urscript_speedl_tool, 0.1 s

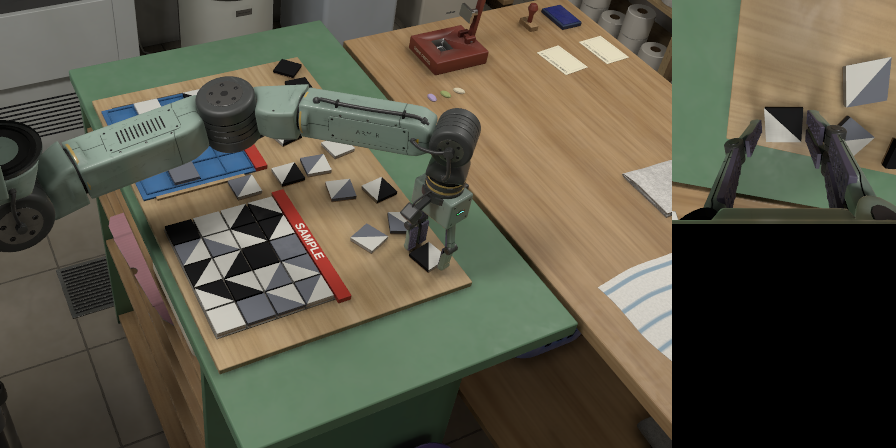R 241 1042 1000, 0 100 0, -65 0 76, 56. Base. Camera 1081, 5 70 71, 100 -8 0

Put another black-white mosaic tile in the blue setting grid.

speedl(in_tool([0.000, 0.000, 0.000, 0.00, 0.00, 0.00]), a=5)
rq_move(135)
set_base([0.000, 0.000, 0.00])
